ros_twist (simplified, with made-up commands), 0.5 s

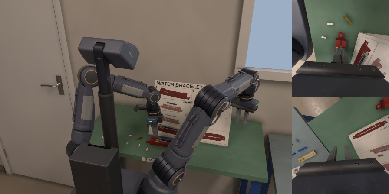R 383 -473 180, 0 0 -100, 41 91 0, 23. L 348 -65 63, -1 -5 -100, 100 0 -1, 5. Base. Camera -766 -379 887, 84 27 -47, 29 -96 -3

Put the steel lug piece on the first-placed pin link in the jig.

right_twist: {linear: {x: 0.000, y: 0.000, z: 0.000}, angular: {x: 0.00, y: 0.00, z: 0.00}}
right_gripper: {position: 0.023}
left_twist: {linear: {x: 0.000, y: 0.000, z: -0.015}, angular: {x: 0.00, y: 0.00, z: 0.00}}
left_gripper: {position: 0.000}
cmd_vel: {linear: {x: 0.000, y: 0.000}, angular: {z: 0.000}}
